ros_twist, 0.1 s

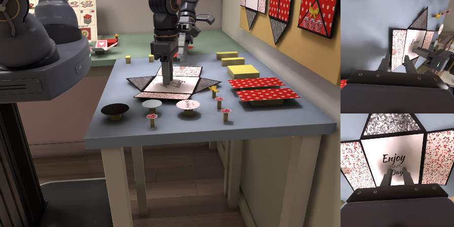R 429 -51 19, 0 0 -100, -29 -96 0, 30. L 488 96 51, -19 -61 -77, -22 -73 64, 40. Camera 399 -920 313, 3 90 -43, 100 -6 -4

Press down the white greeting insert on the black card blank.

right_twist: {linear: {x: -0.094, y: 0.027, z: -0.003}, angular: {x: 0.00, y: 0.00, z: 0.00}}
right_gripper: {position: 0.063}
left_twist: {linear: {x: 0.000, y: 0.000, z: 0.000}, angular: {x: 0.00, y: 0.00, z: 0.00}}
left_gripper: {position: 0.040}
